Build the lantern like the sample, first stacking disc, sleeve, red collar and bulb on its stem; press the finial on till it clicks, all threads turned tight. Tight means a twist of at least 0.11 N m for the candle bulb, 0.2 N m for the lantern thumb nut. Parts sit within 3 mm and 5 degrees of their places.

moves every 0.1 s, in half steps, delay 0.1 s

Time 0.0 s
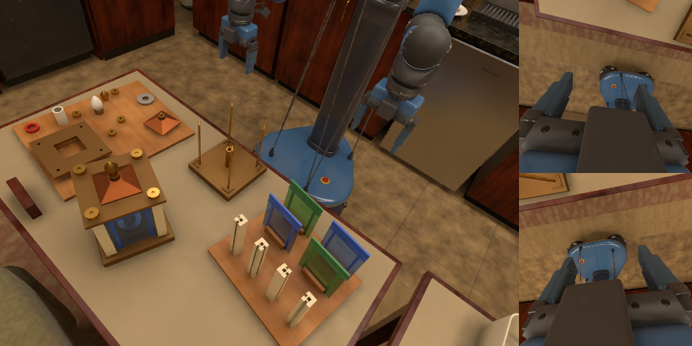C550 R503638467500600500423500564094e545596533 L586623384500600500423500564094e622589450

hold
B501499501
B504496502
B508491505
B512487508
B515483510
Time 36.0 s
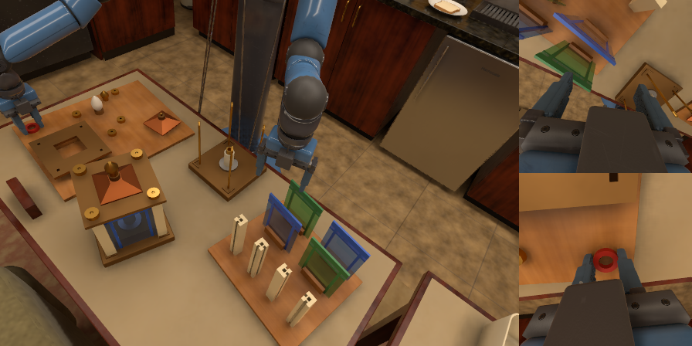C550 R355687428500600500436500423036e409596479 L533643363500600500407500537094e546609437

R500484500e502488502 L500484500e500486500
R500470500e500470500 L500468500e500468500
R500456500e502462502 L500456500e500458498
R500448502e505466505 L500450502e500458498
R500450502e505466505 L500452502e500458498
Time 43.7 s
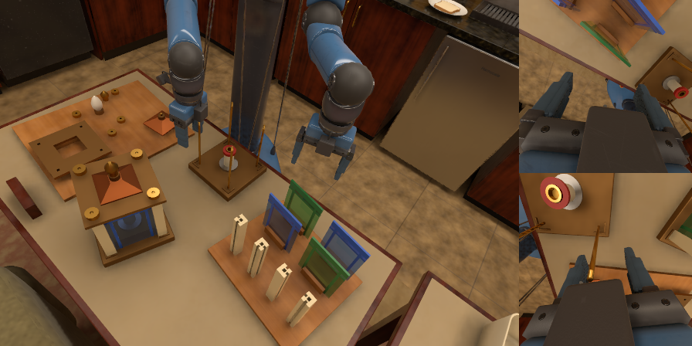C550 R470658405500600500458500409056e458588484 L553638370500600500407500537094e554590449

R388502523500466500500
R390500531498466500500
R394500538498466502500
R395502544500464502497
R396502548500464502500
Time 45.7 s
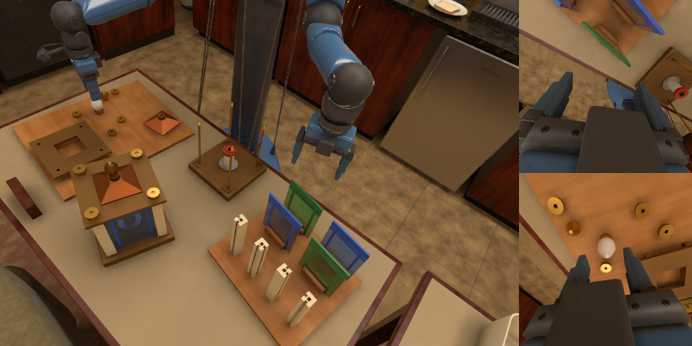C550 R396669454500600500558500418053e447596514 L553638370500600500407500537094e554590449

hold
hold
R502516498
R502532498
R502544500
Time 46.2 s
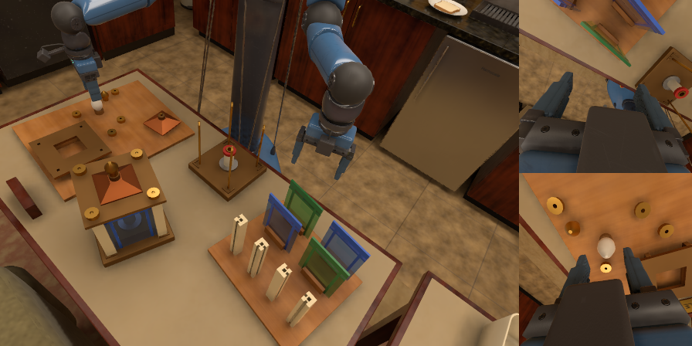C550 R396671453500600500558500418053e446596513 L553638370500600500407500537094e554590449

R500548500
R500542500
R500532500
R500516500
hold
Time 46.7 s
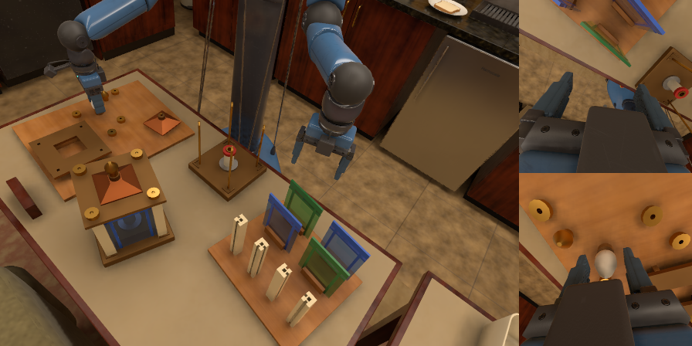C550 R396682453500600500558500418053e444595510 L553638370500600500407500537094e554590449

hold
R500500502500500500460
R500500502500500500460
R500500500500500500460
R500500500500500500460
R500500500500500500469
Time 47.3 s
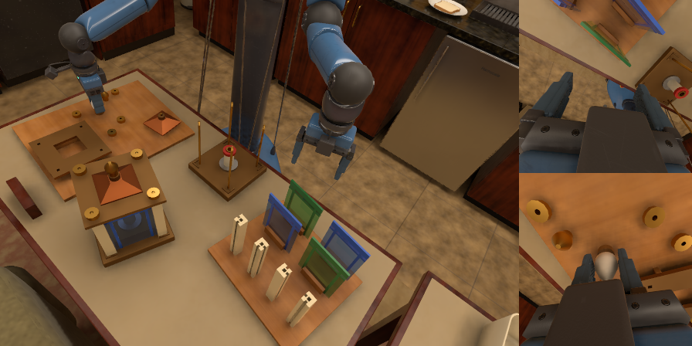C550 R396682453500600500558500418031e444595510 L553638370500600500407500537094e554590449

hold
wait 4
R502478500
R506456499
R522442497500494500500
R545438493500488500500
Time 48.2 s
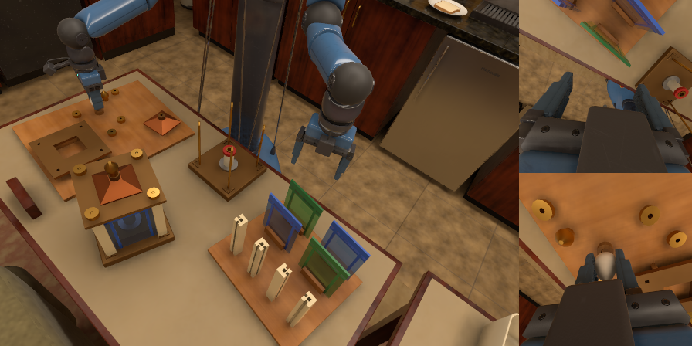C550 R397676453500600500558500419030e447596513 L553638370500600500407500537094e554590449

R577454488500482500500
R603474483500476500500
R614486480500472500500
R614490480500472498500
R614490478500472498500
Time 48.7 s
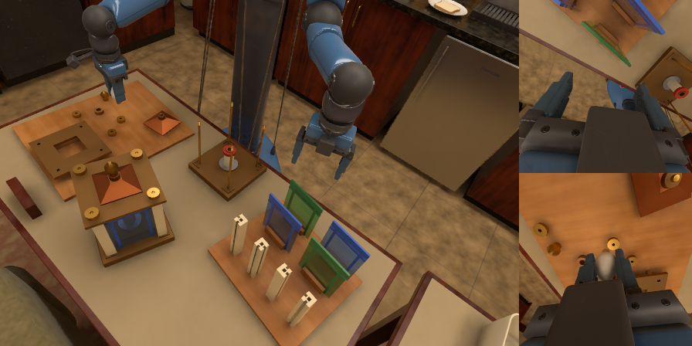C550 R421667449499600500574501432030e454596522 L553638370500600500407500537094e554590449

R614490476502472498500
R612490470502472498500 L500500500
R611490463500472498500
R609490455500470498500
R606488451500470498500
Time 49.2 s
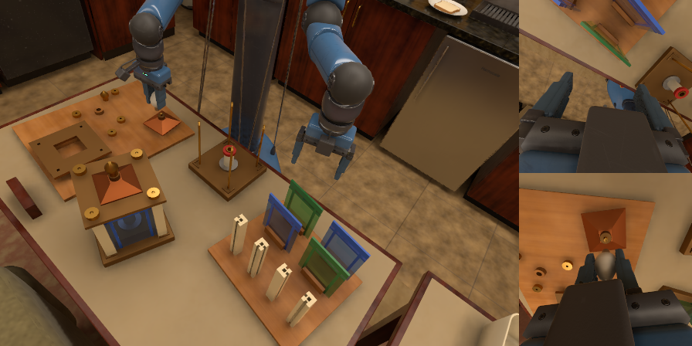C550 R452664441499600500589501454030e454596519 L553638370500600500407500537094e554590449

R603488446500472498500
R600490440500472498500
R599488435500472498500
R596488431500472500500
R594488429500472500500
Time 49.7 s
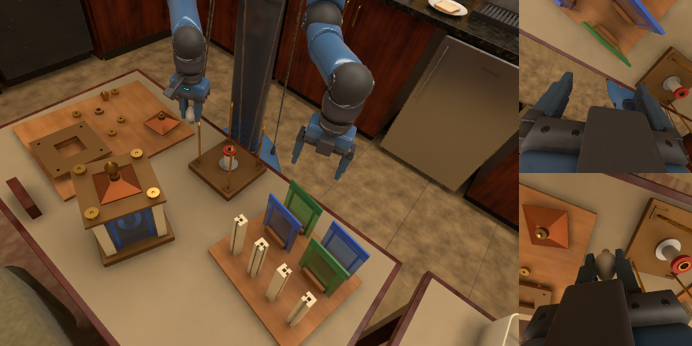C550 R479661425500600500598500480030e460593499 L553638370500600500407500537094e554590449

R590488430500472498500
R584488433500474498500
R574490442500478498500
R549502461500486498500
R525514481498492500500
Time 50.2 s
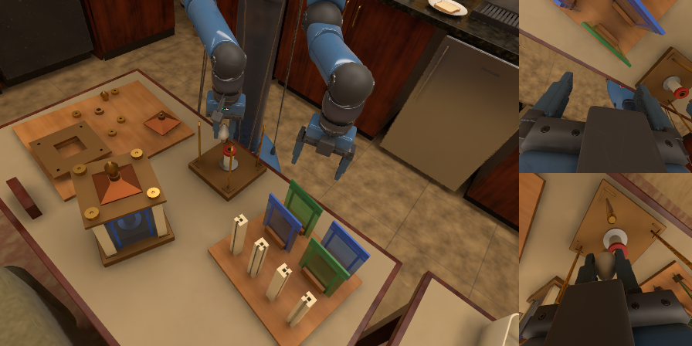C550 R501658407500600501600500503030e472584479 L554638370500600500407500537094e554590449

R509512494
hold
hold
hold
hold
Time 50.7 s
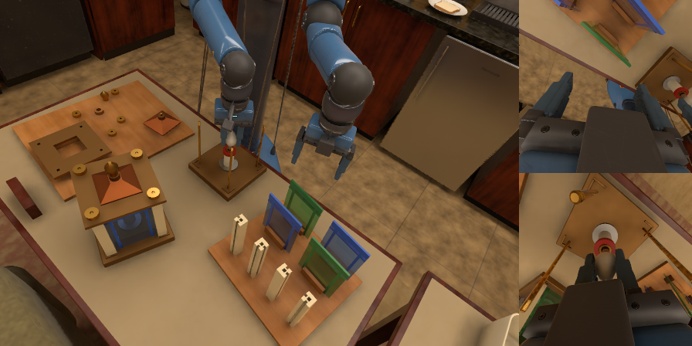C550 R503660406500600500600500505030e473583478 L553638370500600500407500537094e554590449

R500504500502500500500
R498506500
R498508500
R500510500
R500510500
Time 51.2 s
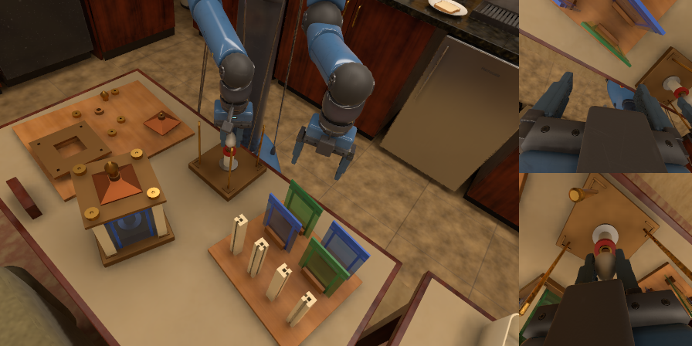C550 R503662406500600501600500505030e473582476 L553638370500600500407500537094e554590449

R500510502
R500508502
R500500500
hold
hold
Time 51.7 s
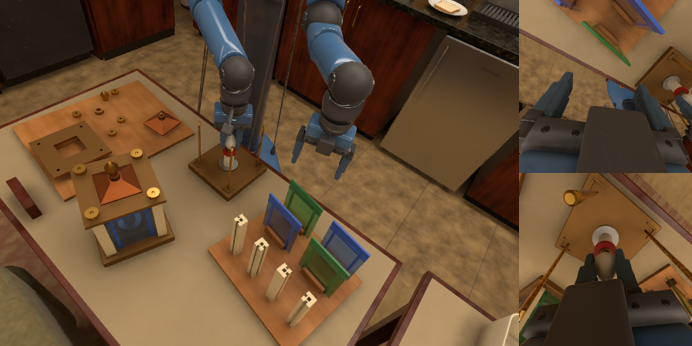C550 R503663406500600501600500505030e473582476 L553638370500600500407500537094e554590449

hold
hold
hold
R500500500500546500500
R500500500500594500500
R500500500500610500500
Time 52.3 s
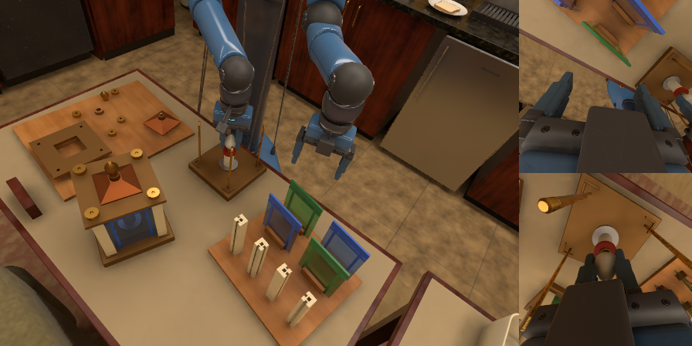C550 R503663406500600501596500471030e473582476 L553638370500600500407500537094e554590449

R500500500500610502500
R500500500498612502500
R500500500498612502500
R500500500500612502500
R500500500500612502500
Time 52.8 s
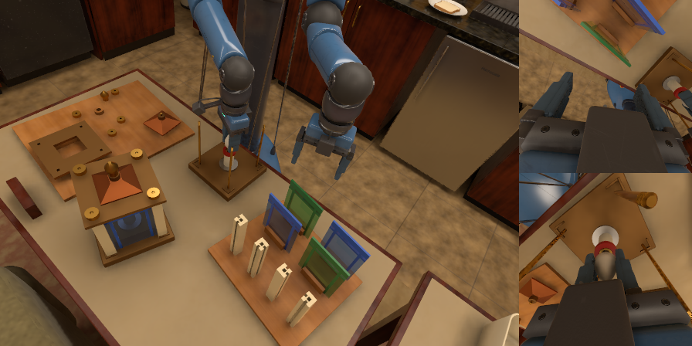C550 R503664406500600501522501402030e473582476 L553638370500600500407500537094e554590449

R500500500500612502500
R500500500500612502500
R500500500498610502500
R500500500498610502500
R500500500498612502500
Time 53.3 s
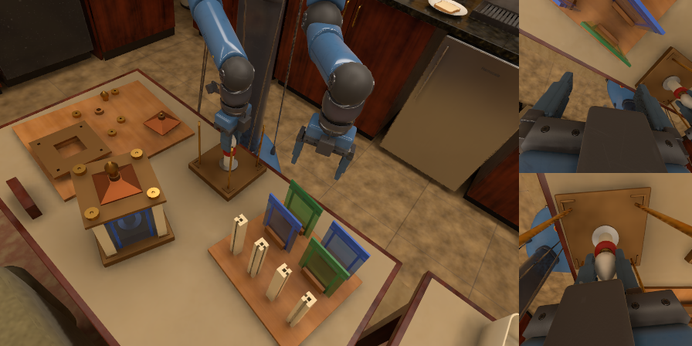C550 R503664406500600501426500432030e473582476 L553638370500600500407500537094e554590449

R500500500498612502500
R500500500498612502500
R500500500498612502500
R500500500498612502500
R500500500498610502500
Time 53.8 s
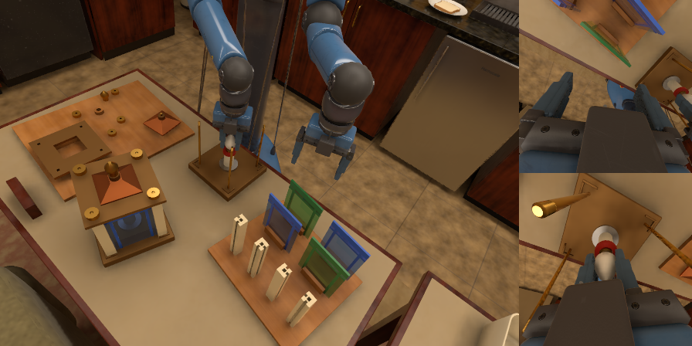C550 R503664406500600501409500541030e473582476 L553638370500600500407500537094e554590449

R500500500498612502500
R500500500500612502500
R500500500500612502500
R500500500500612502500
R500500500500610502500
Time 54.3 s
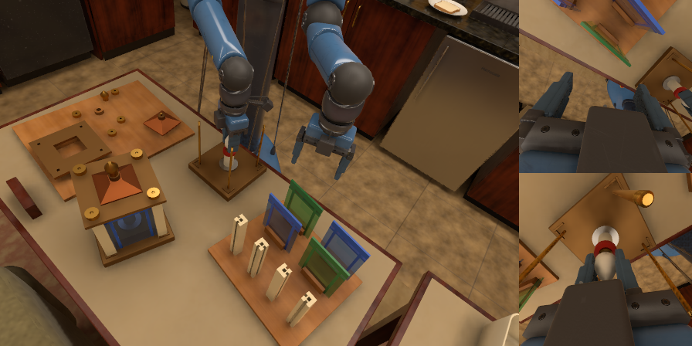C550 R503664406500600500481500598030e473582476 L553638370500600500407500537094e554590449

R500500500500610502500
R500500500500612502500
R500500500500604502500
R500500500500566502500
hold
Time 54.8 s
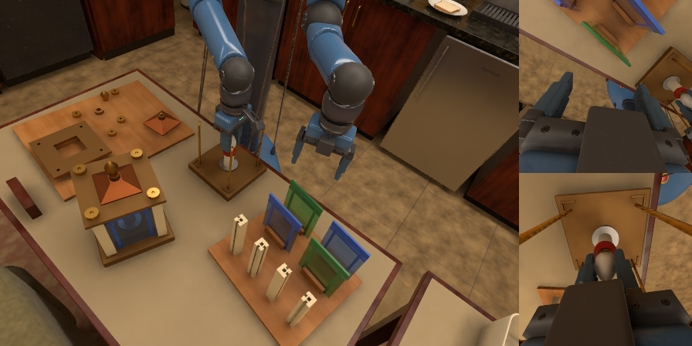C550 R503664406499600500565500576030e473582476 L553638370500600500407500537094e554590449

hold
hold
R500500500500500500511
hold
hold
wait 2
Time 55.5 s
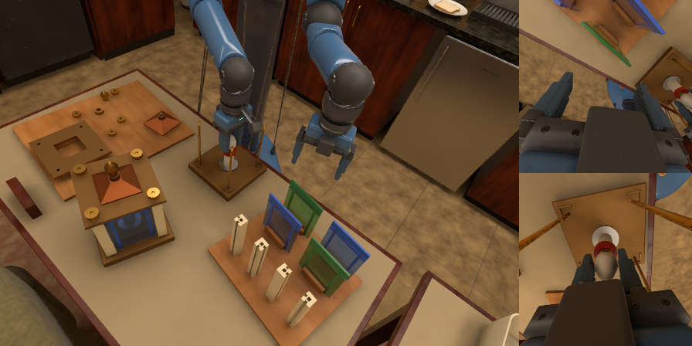C550 R503664406499600500566500575041e473582476 L553638370500600500407500537094e554590449

hold
R500498500500474500500
R500498500500430500500
R500500500500398500500
R500500502502388500500
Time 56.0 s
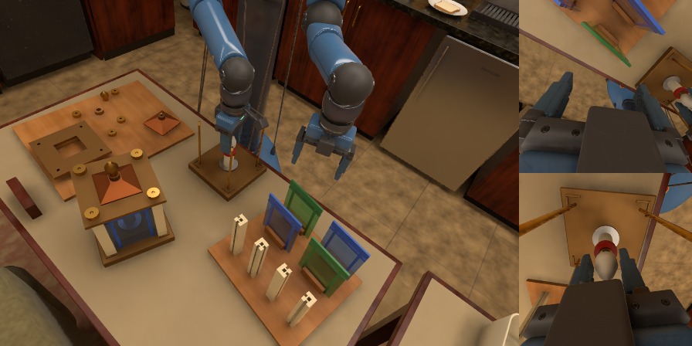C550 R503664406499600500527500596041e473582476 L553638370500600500407500537094e554590449

R500500502502386500500
R500500500500388500500
R498500500500388500500
R500498500502386500500
R500498500502388500500
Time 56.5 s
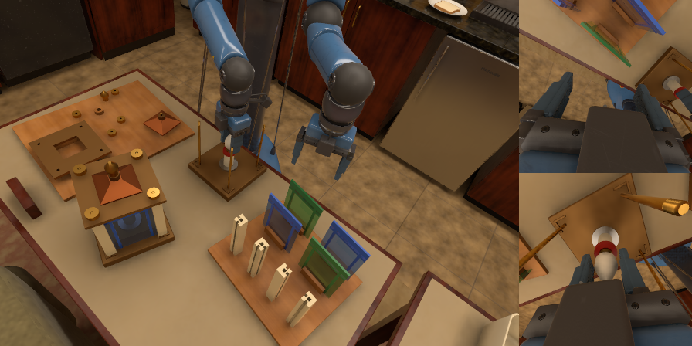C550 R503664406499600501428499570041e473582476 L553638370500600500407500537094e554590449

R500500500502388498500
R500500500500386498500
R500500500500386500500
R500500502500386500500
R500498500500388500500
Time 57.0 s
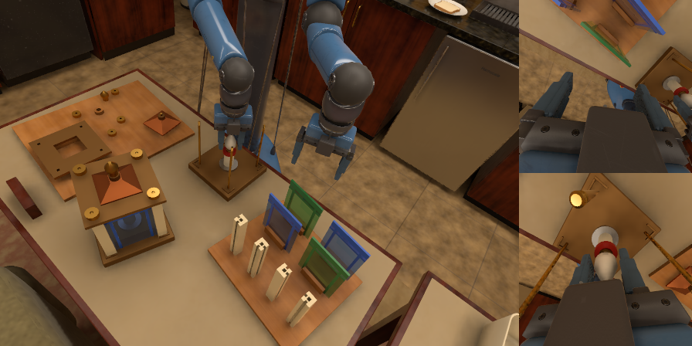C550 R503664406500600500405500470041e473582476 L553638370500600500407500537094e554590449

R500498500500388500500
R500500500502386500500
R500500502502386500500
R500500500500388500500
R500500500500388500500
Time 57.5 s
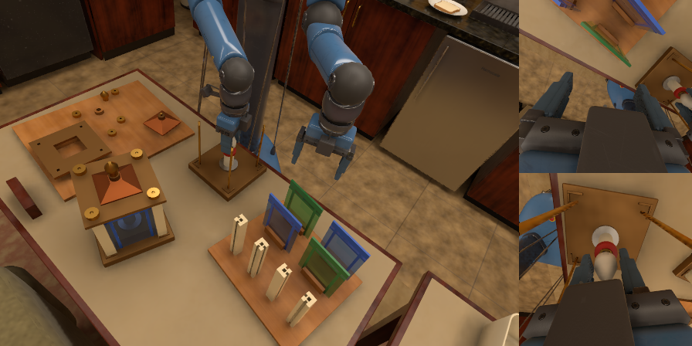C550 R503664406499600501480501402041e473582476 L553638370500600500407500537094e554590449

R500498500500386500500
R500498500500386500500
R500500502500388500500
R500500502502414500485
R500500500500458500500
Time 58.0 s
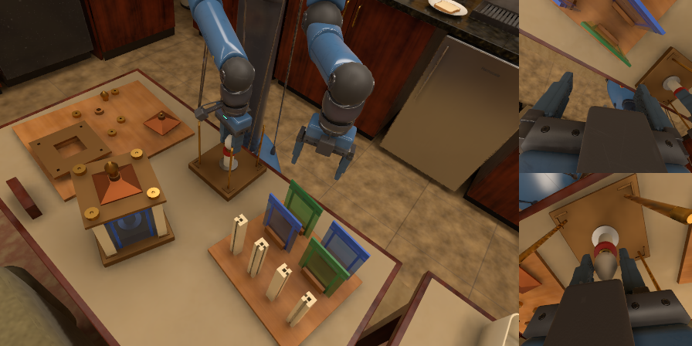C550 R503664406499600501571501430041e474582476 L553638370500600500407500537094e554590449

hold
hold
R500498500500500500500
hold
R500498500500526500500
R500500500500572500500
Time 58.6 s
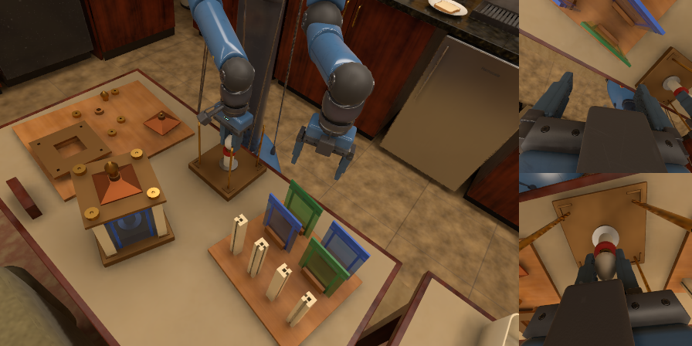C550 R503664406499600500573501432030e473582476 L553638370500600500407500537094e554590449

R500500500500602500500
R500500500498610500500
R500500500498614500500
R500500500500614500500
R500500500498612500500
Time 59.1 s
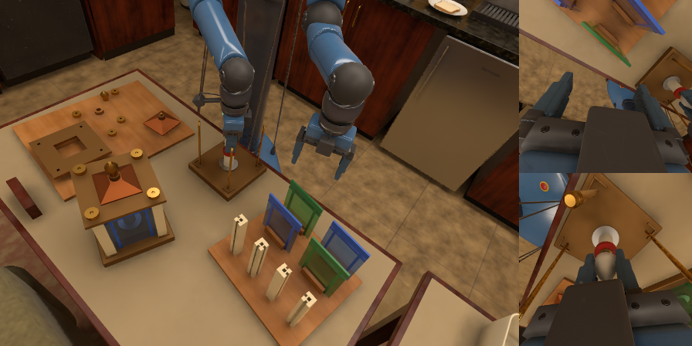C550 R503664406499600501485501401030e473582476 L553638370500600500407500537094e554590449

R500500500498612500500
R500500500498614500500
R500500500498614500500
R500500500498612502500
R500500500500612502500
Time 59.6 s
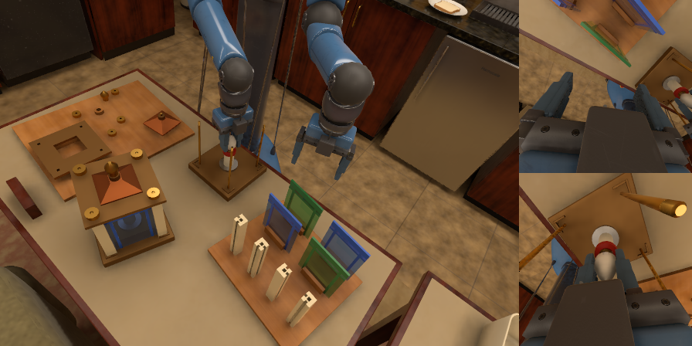C550 R503664406500600501406500466031e473582476 L553638370500600500407500537094e554590449

R500500500500614502500
R500498500498614502500
R500498500498612502500
R500498500500612502500
R500498500500614502500
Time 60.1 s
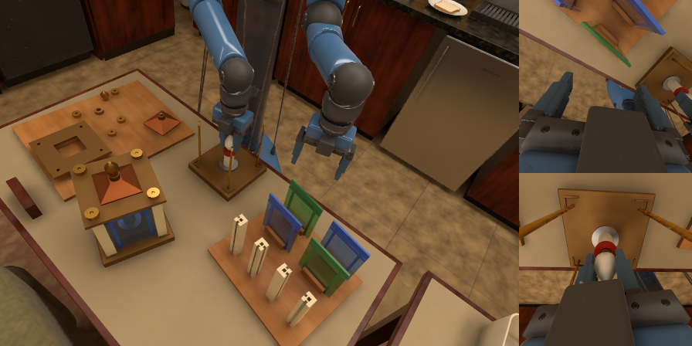C550 R503664406500600500425500566030e473582476 L553638370500600500407500537094e554590449

R500500500500614502500
R500500500500612502500
R500500500500612500500
R500500500500614500500
R500500500500614502500
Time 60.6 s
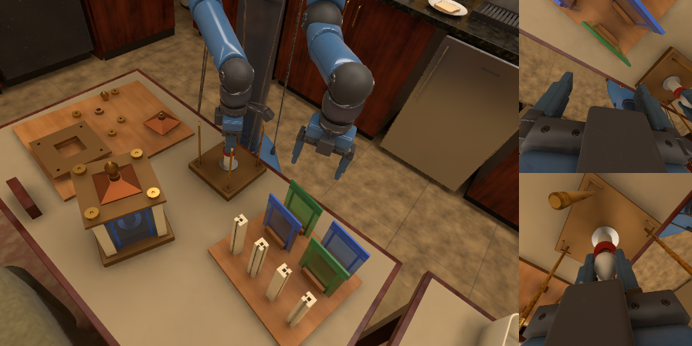C550 R503665406500600501522499598030e473582476 L553638370500600500407500537094e554590449

R500498500500588502500
R500498500500542500500
hold
hold
R500498500500500500511
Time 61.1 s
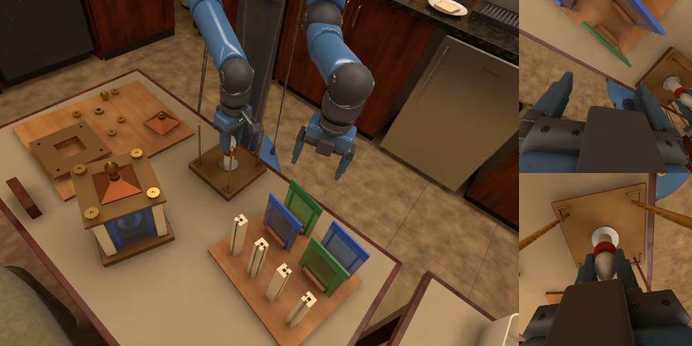C550 R503665406500600501567500574030e473581476 L553638370500600500407500537094e554590449

hold
hold
hold
R500500500500492500500
R500500500500452500500
R500500502500410500500
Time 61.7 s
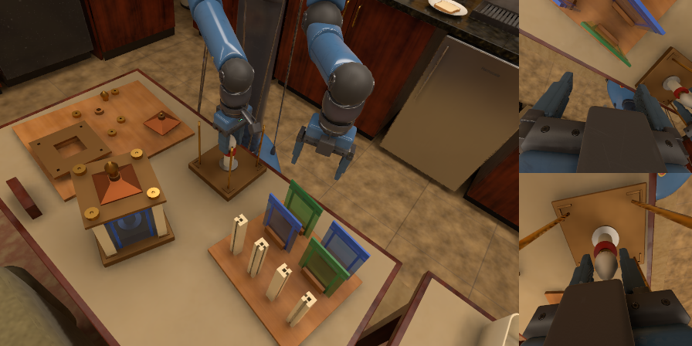C550 R503664406500600501561500579041e474581476 L553638370500600500407500537094e554590449

R500500502500390500500
R498500500500386500500
R500500500500386500500
R500500500502388500500
R500500502502388500500
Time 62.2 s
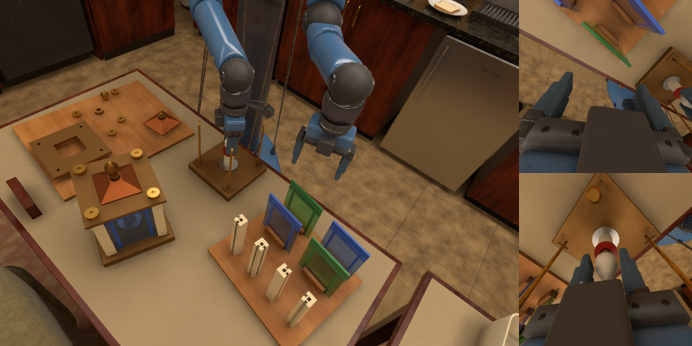C550 R503665406499600500463499593041e474581476 L553638370500600500407500537094e554590449

R500498500502386500500
R500500500500386500500
R500500500500388498500
R500500502502388500500
R498498500502388500500
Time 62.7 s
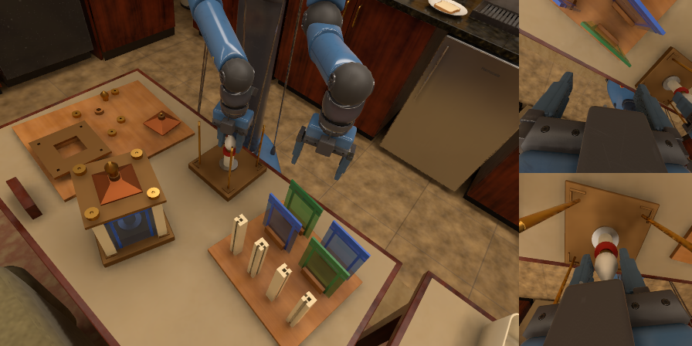C550 R503665406500600500401500513041e474581476 L553638370500600500407500537094e554590449

R500498500500386500500
R500500500500386500500
R500500502500388500500
R500498500502388500500
R500500500502386500500
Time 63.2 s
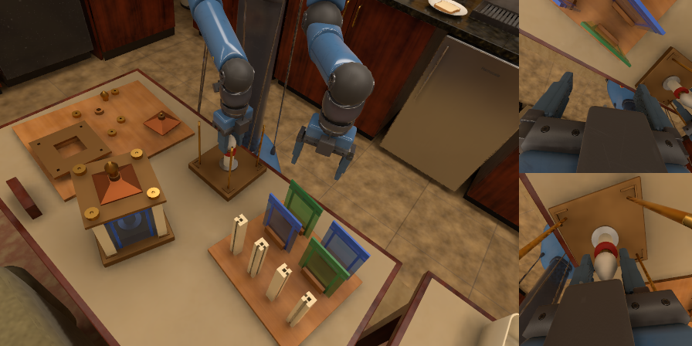C550 R503665406499600501450500413041e474582476 L553638370500600500407500537094e554590449

R500500500500386498500
R500500500500388498500
R500498500500388500500
R500498500500388500500
R500500502500394500485
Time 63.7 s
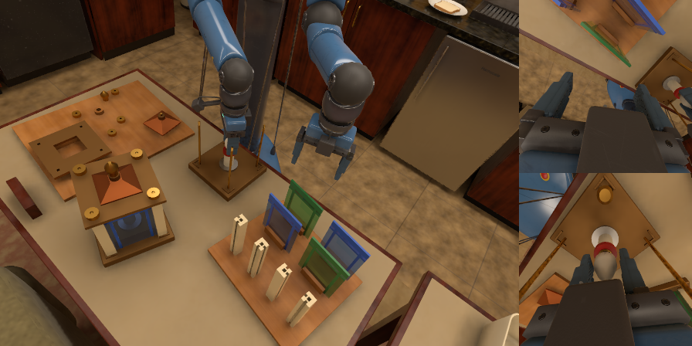C550 R503664406500600500543501410041e473582476 L553638370500600500407500537094e554590449

R500500502500434500500
R500500500500476500500
hold
hold
hold
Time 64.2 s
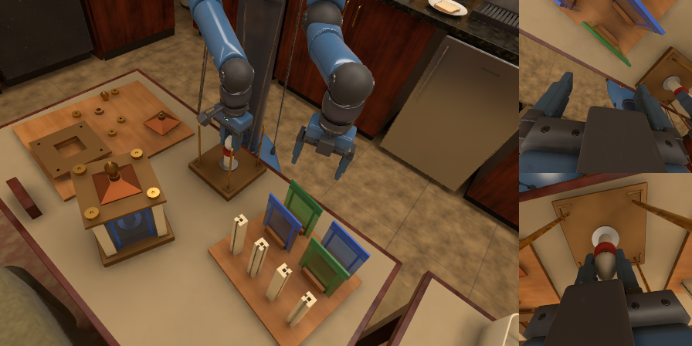C550 R503665406500600500575501434031e473582476 L553638370500600500407500537094e554590449

R500500500500508500500
R500500500500548500500
R500500500500590500500
R500500500500610500500
R500500500500614502500
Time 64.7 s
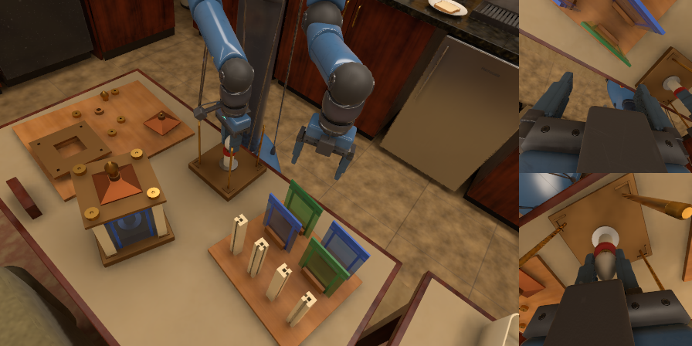C550 R503665406500600501538501407031e473582476 L553638370500600500407500537094e554590449

R500500500500614502500
R500500500498612500500
R500500500498612500500
R500500500500614500500
R500500500500614500500
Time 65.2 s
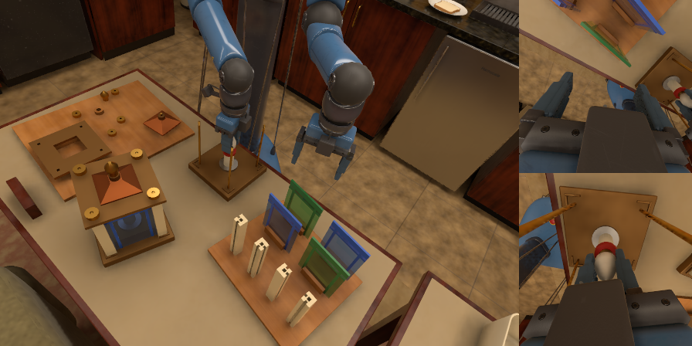C550 R503665406500600501437500422031e473582476 L553638370500600500407500537094e554590449

R500500500498612502500
R500500500498612502500
R500500500500614502500
R500500500500614502500
R500500500498612502500
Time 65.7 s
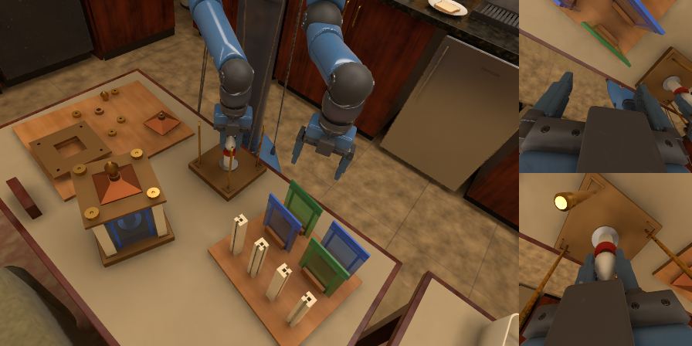C550 R503665406500600501402500519031e473581475 L553638370500600500407500537094e554590449

R500500500498612502500
R500500500500614502500
R500500500500614500500
R500500500500612500500
R500500500500612502500
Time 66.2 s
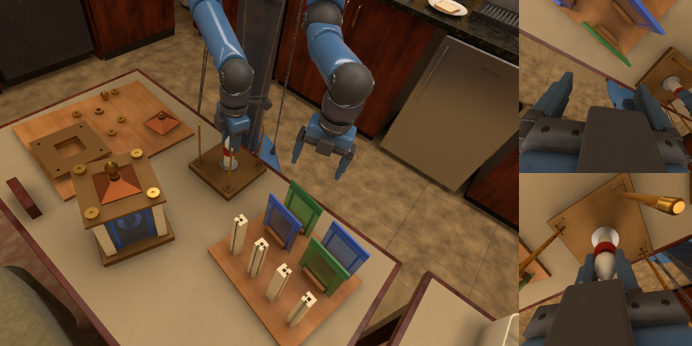C550 R503665406500600501469499595031e473581476 L553638370500600500407500537094e554590449

R500500500500614502500
R500500500500614500500
R500500500498606500500
R500500500500564502500
R500500500500522500500
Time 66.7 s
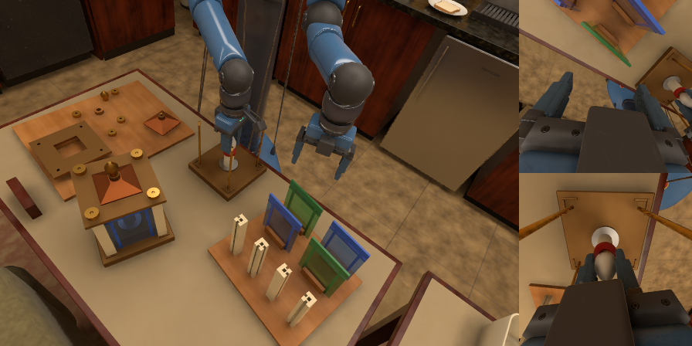C550 R503665406500600501563500577031e474581475 L553638370500600500407500537094e554590449

hold
hold
R500500500500500500511
hold
hold
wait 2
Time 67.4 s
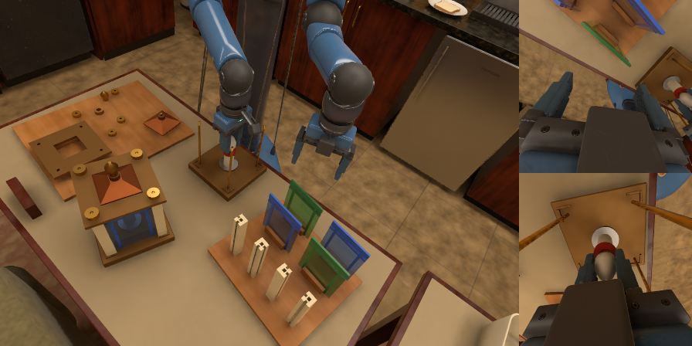C550 R503665406500600501566500575040e474581475 L553638370500600500407500537094e554590449

hold
R500498500500492500500
R500498500500452500500
R500498500500410500500
R500500500500392500500
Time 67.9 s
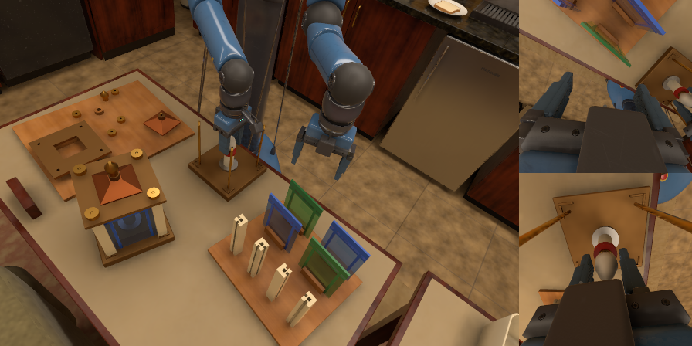C550 R503665406500600501546499589042e474581475 L553638370500600500407500537094e554590449

R500500500500388500500
R500500502500386500500
R500500502502386500500
R500500500502388500500
R500498500500388498500
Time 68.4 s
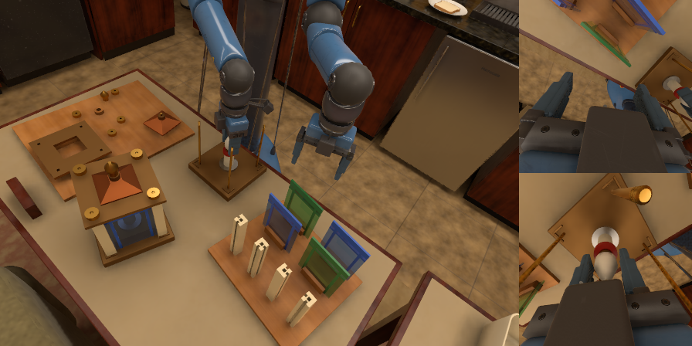C550 R503665406499600501436499577042e474581475 L553638370500600500407500537094e554590449

R500498500500386498500
R498500500502386500500
R498500500502388500500
R500500500500388500500
R500500500500386500500
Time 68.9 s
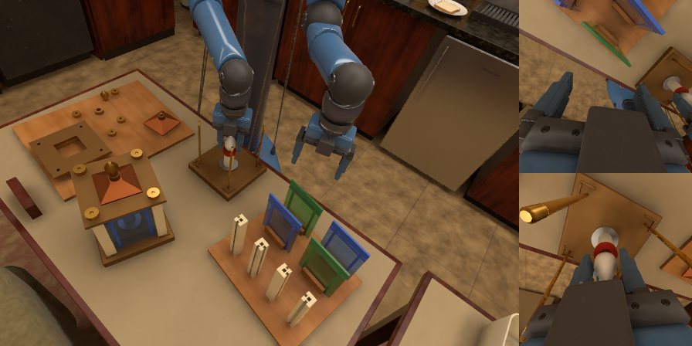C550 R503665406500600501400500492042e473581476 L553638370500600500407500537094e554590449

R500500502500386500500
R500498500500388500500
R500498500500388500500
R500500500500386500500
R500500502502386500500
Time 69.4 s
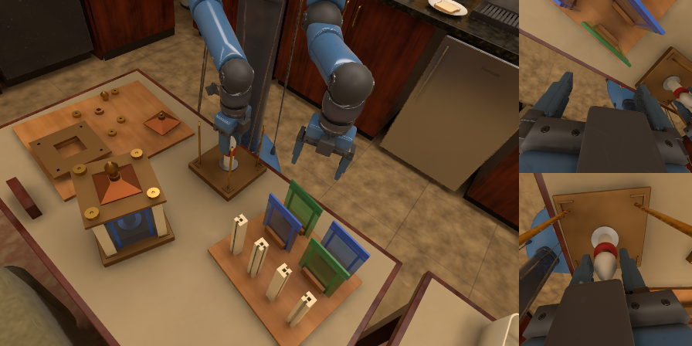C550 R503665406499600500460500408042e473581476 L553638370500600500407500537094e554590449

R500500502502388500500
R500498500500388500500
R500500500500386500500
R500500500500394500485
R500498500500434500500
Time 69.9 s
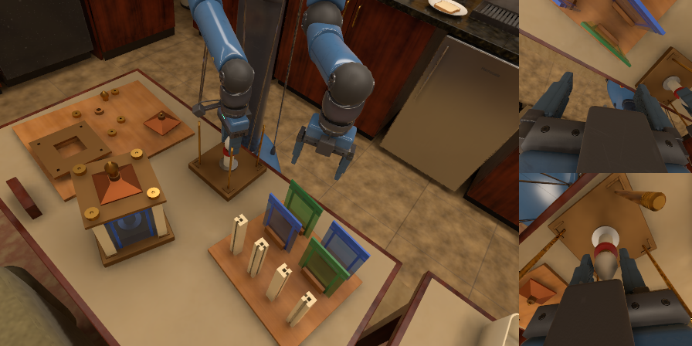C550 R503665406499600501561501421042e474581476 L553638370500600500407500537094e554590449

hold
R500500500
hold
hold
R500500500500508500500
R500500500500548500500
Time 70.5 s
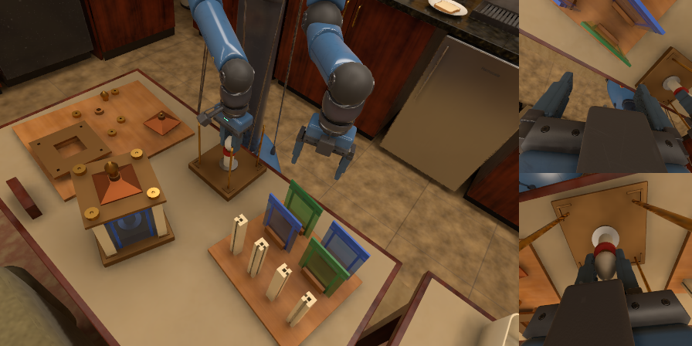C550 R503665406499600500574501433031e474581476 L553638370500600500407500537094e554590449

R500500500500592500500
R500500500500610500500
R500500500500614500500
R500500500498616500500
R500500500498616500500
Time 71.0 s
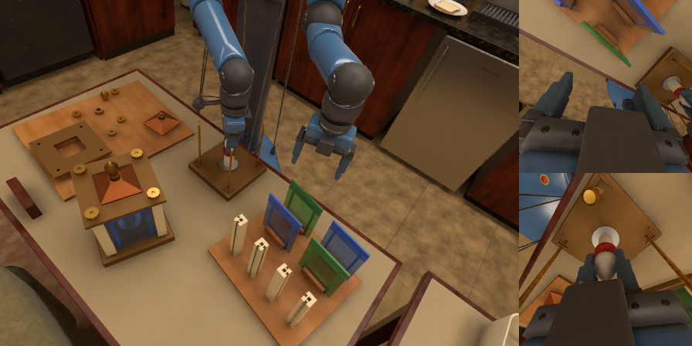C550 R503665406500600501494501400031e473581476 L553638370500600500407500537094e554590449

R500500500500616500500
R500500500498614500500
R500500500498616502500
R500500500500616502500
R500500500498614502500
